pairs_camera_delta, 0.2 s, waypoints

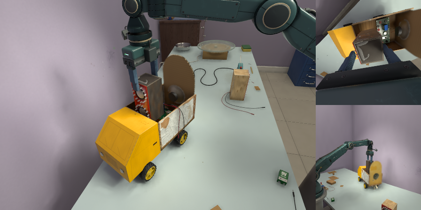R -39 -78 576, 8 81 58, 65 -48 59, 78. Camera 576, -8 -81 -58

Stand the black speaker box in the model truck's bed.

position x=-12 y=+31 z=+41 rotation rx=+0.0 ry=+0.0 rz=+0.1 grip=-10
